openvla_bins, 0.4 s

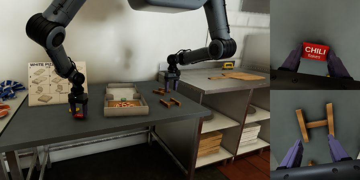R 253 -6 1167, -2 95 31, -92 10 -37, 60. L -316 135 944, -2 95 32, -98 -8 18, 59. Base. Camera 461, 2 -95 -31

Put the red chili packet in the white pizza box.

128 128 128 128 128 128 161 129 87 115 128 128 128 151 128 128 128
